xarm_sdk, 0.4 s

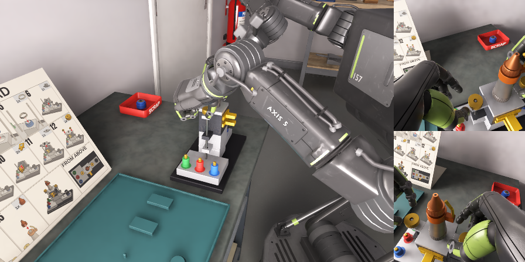R 476 -77 185, 23 41 -88, 87 -49 0, 18, tips 15 24 124, 16 70 126, 6 43 74, -10 40 66, -22 40 59. L 531 17 185, -24 -41 -88, -87 50 0, 15, tips 13 -27 124, 15 -70 126, 7 -44 74, -10 -40 66, -21 -39 60. Base. Camera 632 605 507, -13 -84 -53, -99 15 1
right.set_servo_cartesian([475.6, -77.3, 184.7, -179.8, -28.1, 60.2])
right.set_gripper_position(159)
right.move_thumb(15.3, 23.7, 124.2)
right.move_index(15.6, 69.7, 125.7)
right.move_middle(5.8, 43.4, 73.8)
right.move_ring(-9.9, 40.1, 65.9)
right.move_little(-21.7, 39.5, 59.2)
left.set_servo_cartesian([530.8, 16.6, 184.7, 179.9, -28.3, -119.7])
left.set_gripper_position(129)
left.move_thumb(13.1, -27.2, 123.7)
left.move_index(14.9, -69.9, 125.7)
left.move_middle(6.6, -43.5, 74.3)
left.move_ring(-9.9, -40.2, 66.1)
left.move_little(-21.3, -39.0, 59.5)
base.move(0.0, 0.0, 0.0)

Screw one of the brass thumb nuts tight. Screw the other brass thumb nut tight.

right.set_servo_cartesian([475.7, -77.4, 184.6, -179.8, -28.1, 60.2])
right.set_gripper_position(160)
right.move_thumb(15.5, 23.5, 124.1)
right.move_index(15.5, 69.4, 125.3)
right.move_middle(5.7, 43.4, 73.9)
right.move_ring(-9.9, 40.1, 66.0)
right.move_little(-21.5, 39.5, 59.3)
left.set_servo_cartesian([530.8, 16.4, 184.6, 179.8, -28.4, -119.7])
left.set_gripper_position(166)
left.move_thumb(14.4, -23.1, 124.3)
left.move_index(15.0, -69.4, 125.6)
left.move_middle(6.5, -43.0, 73.7)
left.move_little(-21.1, -38.9, 59.5)
base.move(-0.2, -0.1, 0.0)
